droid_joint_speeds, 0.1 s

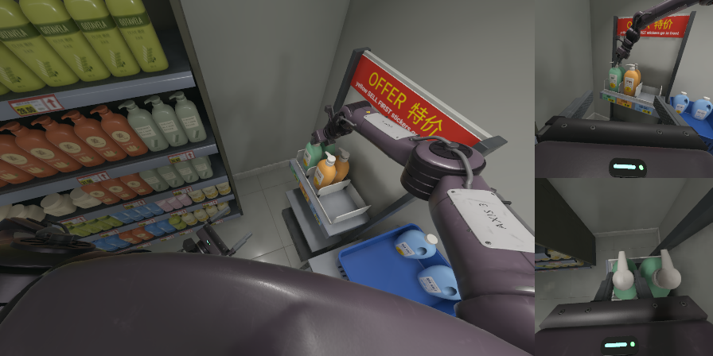R joints 78 9 -102 33 -43 8 -91, 749 -98 422, 42 26 -87, 51 -86 -1, 35. L joints 15 63 -110 108 72 21 -139, 308 153 433, 81 -59 0, -59 -81 0, 110. Torso joints 921. Base. Camera 127 15 1018, 53 10 -84, 19 -98 0

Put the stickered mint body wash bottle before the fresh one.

[0.00, -0.01, 0.00, -0.02, 0.00, 0.01, 0.00, 0.77, 0.00, 0.00, 0.00, 0.00, 0.00, 0.00, 0.00, 0.00, 0.000, 0.000, 0.000, 0.00]
